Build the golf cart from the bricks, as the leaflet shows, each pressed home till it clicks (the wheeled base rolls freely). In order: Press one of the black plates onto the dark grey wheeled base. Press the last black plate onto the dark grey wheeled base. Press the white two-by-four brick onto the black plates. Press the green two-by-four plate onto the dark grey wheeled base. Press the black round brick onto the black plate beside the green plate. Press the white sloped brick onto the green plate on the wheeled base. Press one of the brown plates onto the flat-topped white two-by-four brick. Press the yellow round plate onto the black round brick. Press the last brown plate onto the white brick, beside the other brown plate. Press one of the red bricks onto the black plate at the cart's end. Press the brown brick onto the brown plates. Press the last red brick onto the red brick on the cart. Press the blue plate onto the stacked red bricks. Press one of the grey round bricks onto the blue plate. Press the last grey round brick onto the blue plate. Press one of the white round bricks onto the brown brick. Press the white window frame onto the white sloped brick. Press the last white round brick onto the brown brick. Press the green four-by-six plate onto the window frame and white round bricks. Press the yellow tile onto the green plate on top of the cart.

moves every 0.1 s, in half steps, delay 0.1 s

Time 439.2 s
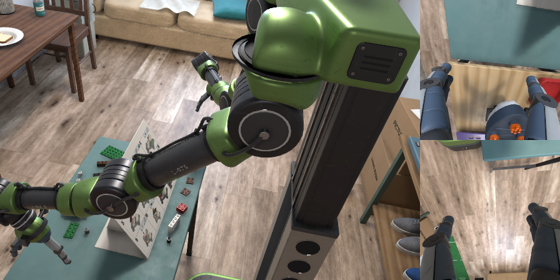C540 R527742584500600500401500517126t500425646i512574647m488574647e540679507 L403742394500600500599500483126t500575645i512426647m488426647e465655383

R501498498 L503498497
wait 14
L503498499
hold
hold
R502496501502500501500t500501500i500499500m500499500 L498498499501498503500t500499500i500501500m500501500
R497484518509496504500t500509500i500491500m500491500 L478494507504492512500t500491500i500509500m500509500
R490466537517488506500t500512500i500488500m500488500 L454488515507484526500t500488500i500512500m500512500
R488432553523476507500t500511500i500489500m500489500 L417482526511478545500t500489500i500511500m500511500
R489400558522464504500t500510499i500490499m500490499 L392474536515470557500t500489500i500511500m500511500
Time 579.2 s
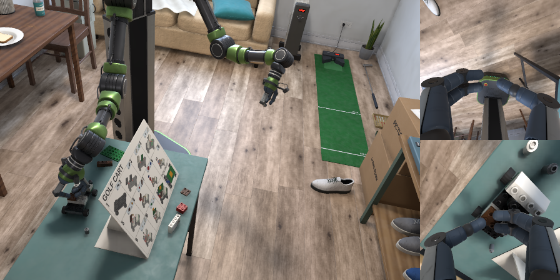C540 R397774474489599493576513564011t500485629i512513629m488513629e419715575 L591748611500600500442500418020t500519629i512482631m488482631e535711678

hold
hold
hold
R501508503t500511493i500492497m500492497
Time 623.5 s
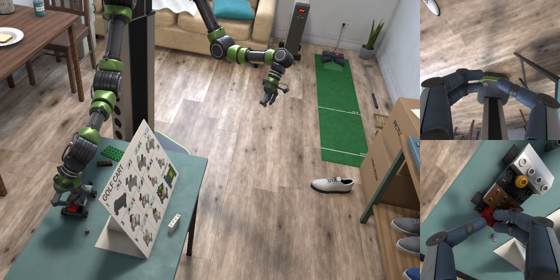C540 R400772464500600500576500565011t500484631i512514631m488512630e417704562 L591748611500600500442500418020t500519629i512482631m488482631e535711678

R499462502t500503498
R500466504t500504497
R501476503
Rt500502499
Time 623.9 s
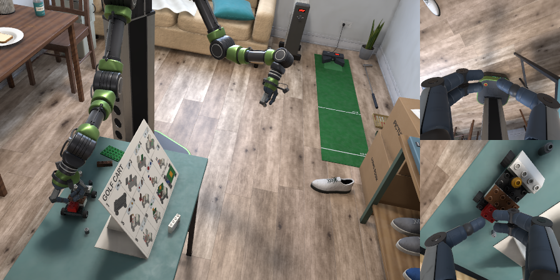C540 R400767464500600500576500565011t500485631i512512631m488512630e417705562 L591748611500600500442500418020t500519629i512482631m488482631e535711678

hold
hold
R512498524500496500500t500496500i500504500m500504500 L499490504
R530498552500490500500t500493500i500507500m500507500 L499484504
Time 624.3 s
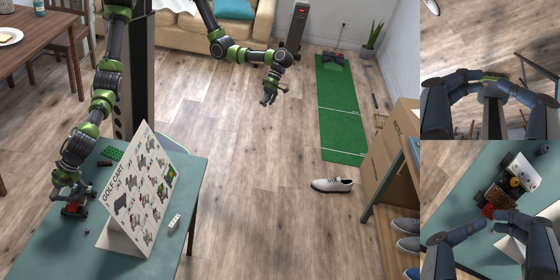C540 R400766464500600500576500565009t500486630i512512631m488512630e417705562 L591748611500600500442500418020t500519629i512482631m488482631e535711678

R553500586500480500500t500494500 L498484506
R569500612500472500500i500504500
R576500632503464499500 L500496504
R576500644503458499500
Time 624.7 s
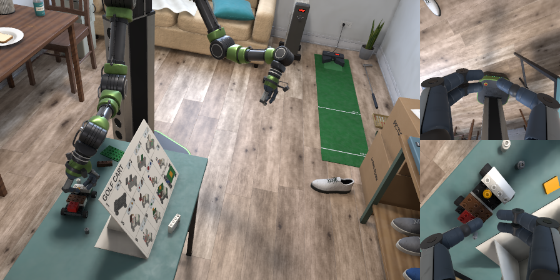C540 R409766479500600500568500573021t500480630i512519631m488519630e420715575 L591746611500600500442500418020t500519629i512482631m488482631e535711678

R567502651503454499500
R557502654503454499500
R545500658501456498500
R542498659501460498500
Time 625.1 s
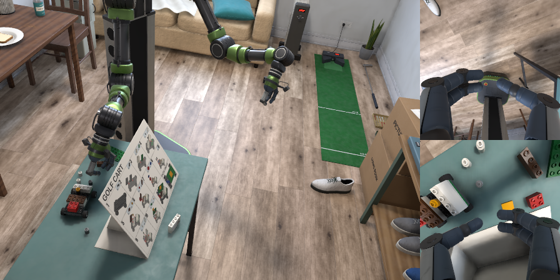C540 R421766504500600501547499588022t500480630i512519631m488519630e423727600 L591746611500600500442500418020t500519629i512482631m488482631e535711678

R550498656501464498500
R566498649503466499500
R587500631502464501500
R608500616500460500500
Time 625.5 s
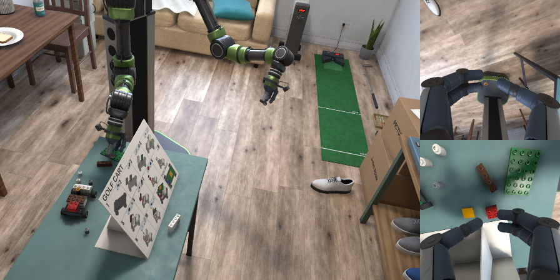C540 R428766527500600500529500596022t500480630i512519631m488519630e421731626 L591746611500600500442500418020t500519629i512482631m488482631e535711678

R624500601501454498500
R632500591501450498500
R633502584501454498500
R624504579501462498500
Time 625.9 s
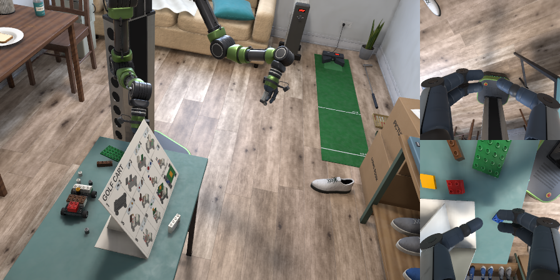C540 R451766547499600500500500600022t500480630i512519631m488519630e416730639 L591746611500600500442500418020t500519629i512482631m488482631e536711678

R599508567501474498500
R573512551501482498500
R542512531
hold
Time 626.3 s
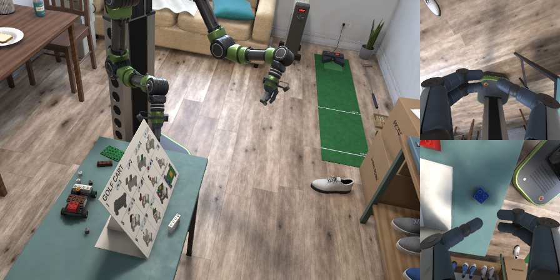C540 R468767557499600500484500599022t500480630i512519631m488519630e411730640 L591746611500600500442500418020t500519629i512482631m488482631e536711678

hold
hold
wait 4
R498500499
hold
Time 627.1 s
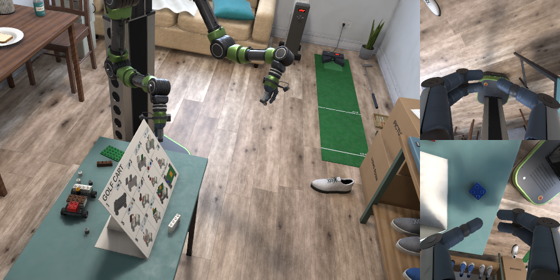C540 R469768558500600500484500599022t500480630i512519631m488519630e411730639 L591746611500600500442500418020t500519629i512482631m488482631e535711678

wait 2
L497498501
R499488502e501490498 L497488501e501488498
R499472502e501474498 L497472501e501472498
R499456502e501458498 L499456502e503456499
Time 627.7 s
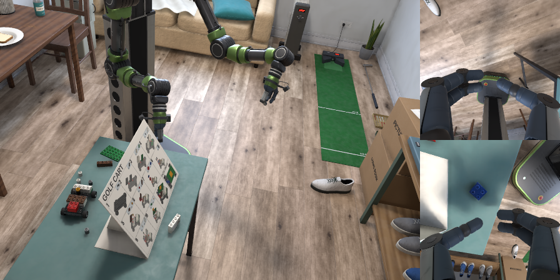C540 R469768558500600500484500599022t500480630i512519631m488519630e411730639 L591745611500600500442500418020t500519629i512482631m488482631e535711678

R499452502e500450500 L499450502e503448499
R499458502e500456500 L499456502e503454499
R499474502e501472498
L497488501
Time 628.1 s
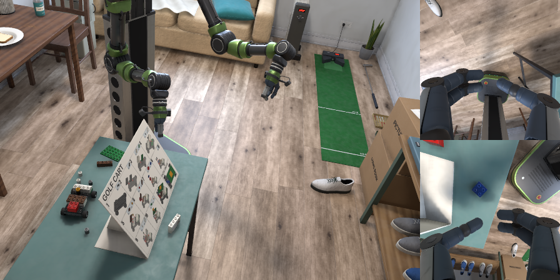C540 R469760558500600500484500599022t500480630i512519631m488519630e411722639 L591738611500600500442500418020t500519629i512482631m488482631e535703678

hold
hold
hold
B495496501
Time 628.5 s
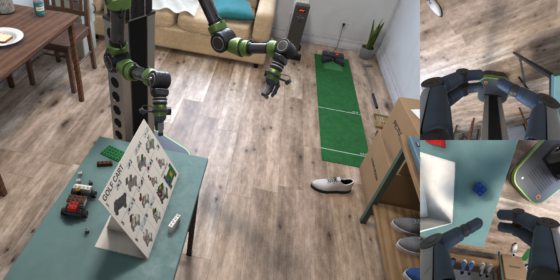C540 R469759558500600500484500599022t500480630i512519631m488519630e411721639 L591737611500600500442500418020t500519629i512482631m488482631e535702678

B486489503
R494498500 L495496502 B475480506
B465472507
B458466509
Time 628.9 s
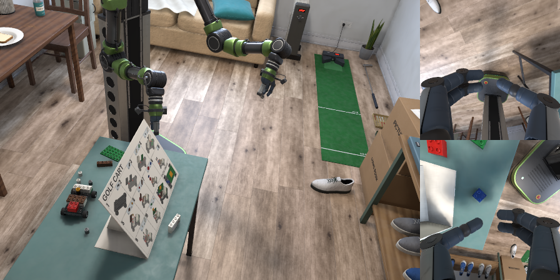C540 R462759558499600500482500598022t500480630i512519631m488519630e404721639 L584737613499600500443499418020t500519629i512482631m488482631e528702679

B453463510
B451461511
B453462510
B457465509
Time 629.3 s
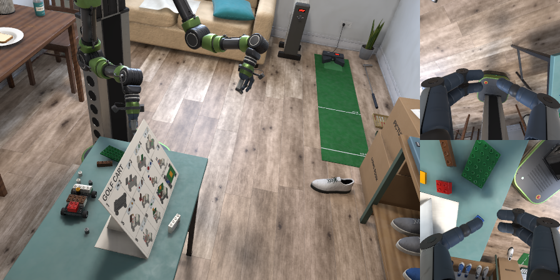C540 R438759559500600500479500598022t500480630i512519631m488519630e380721638 L558736617500600500446500416020t500519629i512482631m488482631e503702681

B463470508
B471477507
B480485505
B491493502
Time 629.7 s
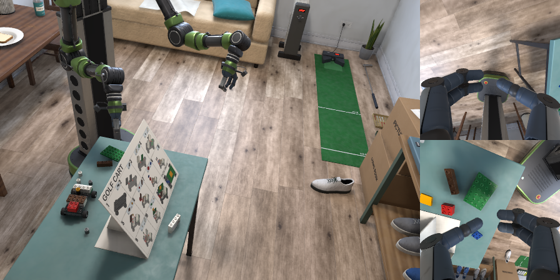C540 R422759558500600500477500597022t500480630i512519631m488519630e361721636 L540736619500600500448500415020t500519629i512482631m488482631e483701682

hold
R506500502500500500500
hold
hold
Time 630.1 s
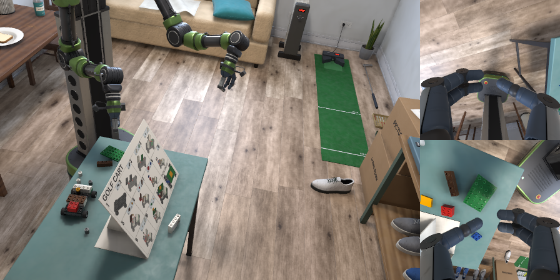C540 R422759558500600500477500597022t500480630i512519631m488519630e358721635 L541737620500600500448500415020t500519629i512482631m488482631e480701683

hold
hold
hold
hold
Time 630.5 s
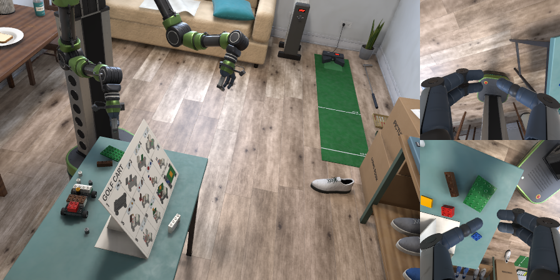C540 R421759558500600500477500597022t500480630i512519631m488519630e358721636 L539736620500600500448500415020t500519629i512482631m488482631e480702683

R496510481
R488522459500502500500
R476540427500504500500
R470554403500508500500
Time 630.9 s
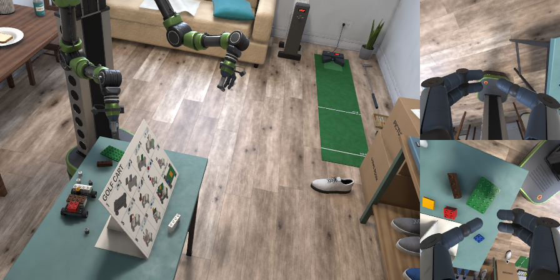C540 R421762554500600501478499597022t500480630i512519631m488519630e359721635 L540737620500600500448500415020t500519629i512482631m488482631e480702683

R469562390498508499500
R469564394498508499500
R477560419
R484554447
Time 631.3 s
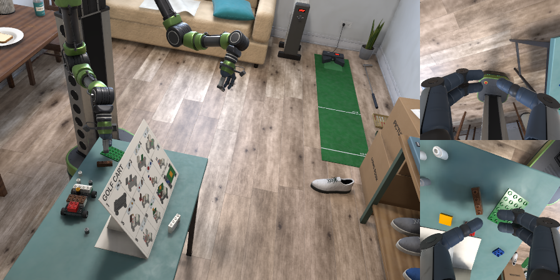C540 R416772536500600501482499598022t500480630i512519631m488519630e367722628 L540737620500600500448500415020t500519629i512482631m488482631e480702683

R491538473
R495522490
hold
R499504502
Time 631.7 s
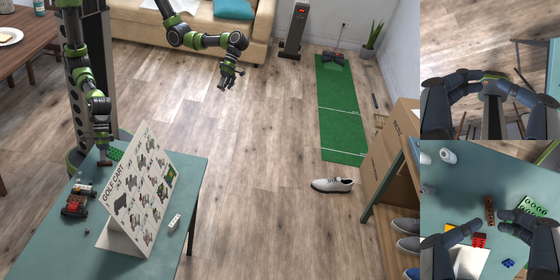C540 R414779531500600501482499598022t500480630i512519631m488519630e369722624 L540736620500600500448500415020t500519629i512482631m488482631e480702683

hold
hold
hold
R497510501500498500500
R495522502500496500500
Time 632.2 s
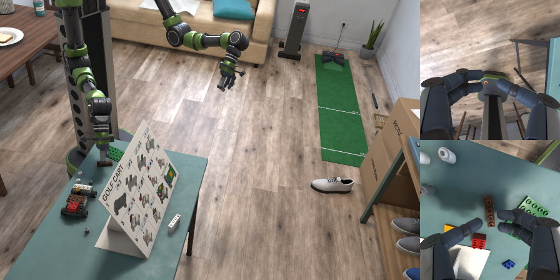C540 R414779531500600500482500598022t500480630i512519631m488519630e369722624 L540737620500600500448500415020t500519629i512482631m488482631e480702683

R495530502
R497530503
R499524502
R499518502
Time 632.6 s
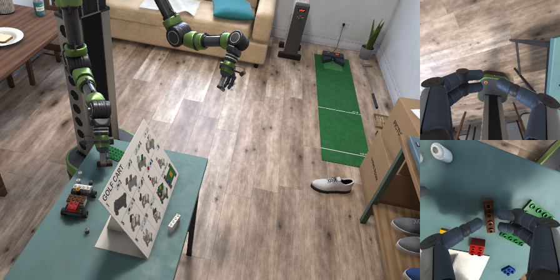C540 R414783531500600500481500598022t500480630i512519631m488519630e369722624 L540737620500600500448500415020t500519629i512482631m488482631e480702683

hold
hold
hold
hold
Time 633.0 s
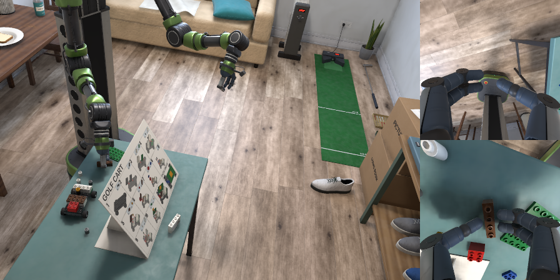C540 R414786531500600500481500598022t500480630i512519631m488519630e369722624 L540737620500600500448500415020t500519629i512482631m488482631e480702683

Rt500505500i500495500m500495500
hold
Rt500505500i500495500m500495500
Rt500505500i500495500m500495500
Rt500501500i500499500m500499500
Rt500508495i500494497m500495497
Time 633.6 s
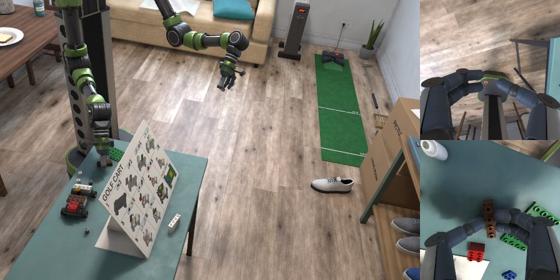C540 R414786531500600500481500598012t500485630i512514631m488514631e369722624 L540737620500600500448500415020t500519629i512482631m488482631e480702683

Rt500515489i500489493m500489494
Rt500520484i500484490m500485491
Rt500518487
Ri500484491m500484491
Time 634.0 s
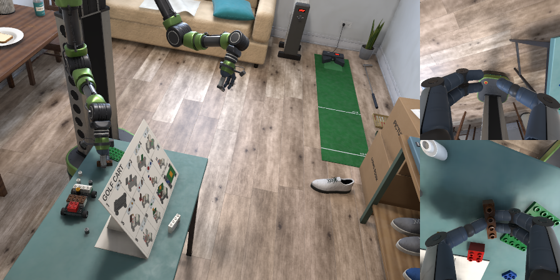C540 R414786531500600500481500598009t500488627i512514630m488514630e369722624 L540737620500600500448500415020t500519629i512482631m488482631e480702683

Rt500516490
hold
hold
R499474502
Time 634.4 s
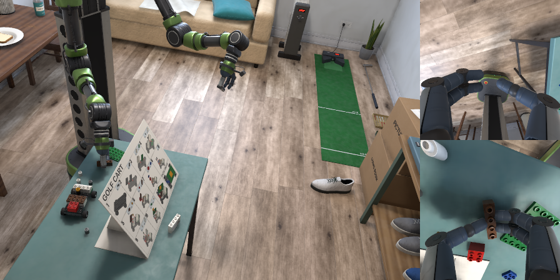C540 R414786531500600500481500598009t500488627i512514630m488514630e369722624 L540737620500600500448500415020t500519629i512482631m488482631e480702683

R498444499500502500500
R493404489502506501500
R487382472506510502500
R479392430508516501500
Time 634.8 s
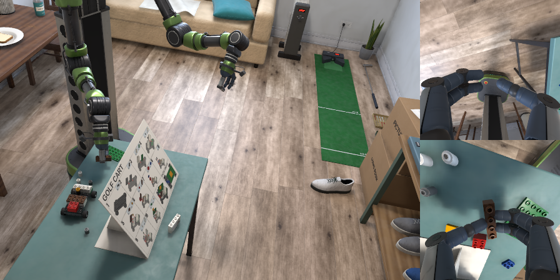C540 R413776530500600501483499598009t500488627i512514630m488514630e369722624 L540737620500600500448500415020t500519629i512482631m488482631e480702683

R473422389510518502500
R468460358511520500500
R467484344511522500500
R467496340511522500500
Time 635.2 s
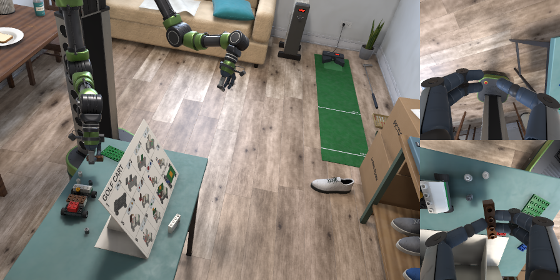C540 R409764512500600507493493600009t500488627i512514630m488514630e376720608 L540737620500600500448500415020t500519629i512482631m488482631e480702683

R468500342511522500500
R472502348508520501500
R476506360506516500500t500515491i500484490m500484490
R482516390502510501500
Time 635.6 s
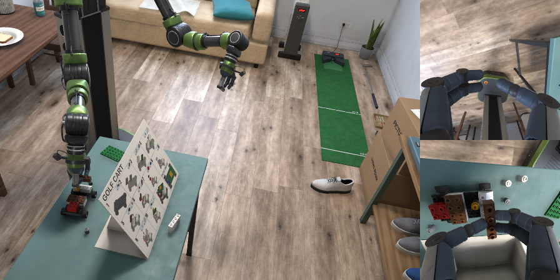C540 R404764485501599514506486599009t500488627i512514630m488514630e381711581 L540736620500600500448500415020t500519629i512482631m488482631e480702683

R488526425500506500500
R495526462
R497516486
R498508499
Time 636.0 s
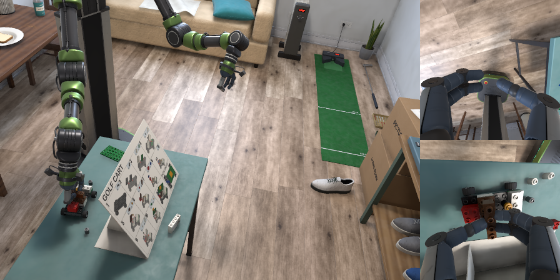C540 R402769472502599516509484598009t500488627i512514630m488514630e383699565 L540737619500600500448500415020t500519629i512482631m488482631e480702683

hold
R500502504
hold
hold
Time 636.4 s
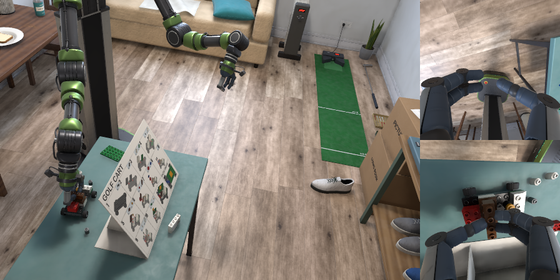C540 R402770471502599515509485598009t500488627i512514630m488514630e383699564 L540737620500600500448500415020t500519629i512482631m488482631e480702683

R499498502
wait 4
R500496504
hold
Rt500515492i500483490m500483489
R499496504
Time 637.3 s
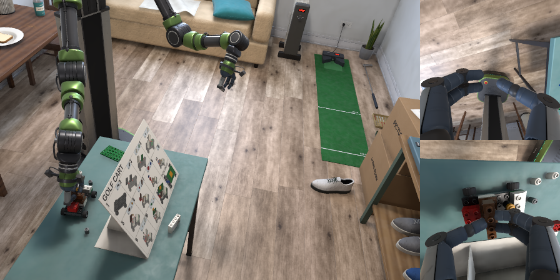C540 R402770472502599515509485598009t500488627i512514630m488514630e383699564 L540737620500600500448500415020t500519629i512482631m488482631e480702683

hold
hold
hold
R500496500498500499500
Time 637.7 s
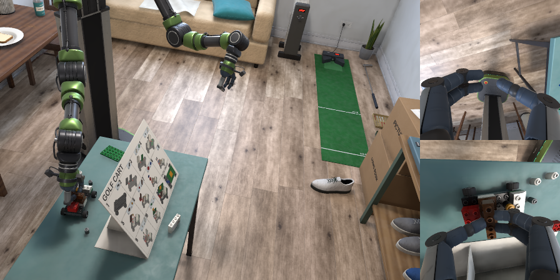C540 R402770472502599515509485598009t500487628i512513630m488513630e383699564 L540737620500600500448500415020t500519629i512482631m488482631e480702683

R499496497496500500500
R498496495493500502500
R498498495
R499502497
R500506500
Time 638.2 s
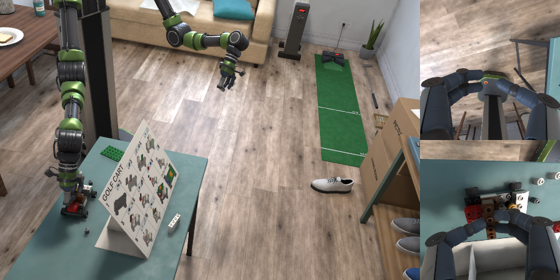C540 R402769471502599512509488599009t500487628i512513630m488513630e383699565 L540737620500600500448500415020t500519629i512482631m488482631e480702683

R499508502
R499506502
R499502502498500499500
R499500504
